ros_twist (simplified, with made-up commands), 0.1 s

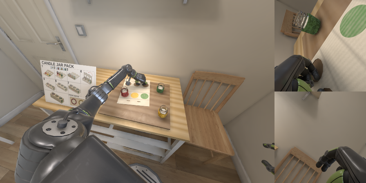R 422 -299 143, 71 27 -65, 61 23 76, 47, tips 15 16 124, 24 77 125, 6 77 125, -10 41 66, -21 39 59. L 639 382 8, 34 18 -92, -47 88 0, 8, tips 17 -30 105, 18 -64 105, 6 -44 71, -10 -40 63, -21 -39 57. Base. Head 34 44. Camera 88 46 536, 60 41 -69, 57 -82 0

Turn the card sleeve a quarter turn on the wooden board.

right_twist: {linear: {x: 0.000, y: 0.000, z: 0.000}, angular: {x: 0.00, y: 0.00, z: 0.00}}
right_gripper: {position: 0.047}
right_thumb: {thumb_x: 0.000, thumb_y: 0.000, thumb_z: 0.000}
right_index: {index_x: 0.000, index_y: 0.000, index_z: 0.000}
right_middle: {middle_x: 0.000, middle_y: 0.000, middle_z: 0.000}
right_ring: {ring_x: 0.000, ring_y: 0.000, ring_z: 0.000}
right_little: {little_x: 0.000, little_y: 0.000, little_z: 0.000}
left_twist: {linear: {x: 0.000, y: 0.000, z: 0.000}, angular: {x: 0.00, y: 0.00, z: 0.00}}
left_gripper: {position: 0.000}
left_thumb: {thumb_x: 0.000, thumb_y: 0.000, thumb_z: 0.000}
left_index: {index_x: 0.000, index_y: 0.000, index_z: 0.000}
left_middle: {middle_x: 0.000, middle_y: 0.000, middle_z: -0.017}
left_ring: {ring_x: 0.000, ring_y: 0.000, ring_z: 0.000}
left_little: {little_x: 0.000, little_y: 0.000, little_z: 0.000}
cmd_vel: {linear: {x: 0.000, y: 0.000}, angular: {z: 0.00}}
head: {pan: 0.00, tilt: 0.00}
